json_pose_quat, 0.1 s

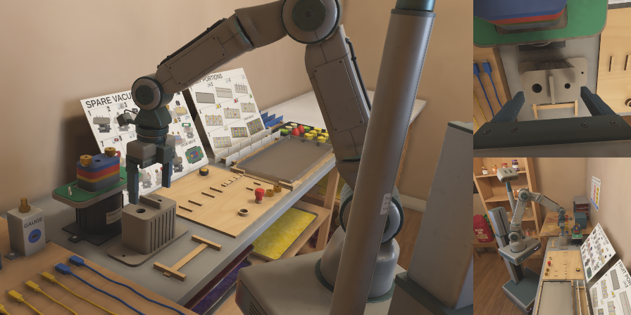R 373 346 136, 0 1 -100, 56 -83 0, 100. Base. Camera -482 594 563, 82 -44 -35, -44 -89 9
{"arm": {"position": [0.373, 0.346, 0.136], "rotation": [0.002, -0.956, -0.293, -0.002], "gripper": 0.100}, "base": [0.000, 0.000, 0.000]}

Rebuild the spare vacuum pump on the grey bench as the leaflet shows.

{"arm": {"position": [0.373, 0.346, 0.125], "rotation": [0.002, -0.956, -0.292, -0.002], "gripper": 0.060}}
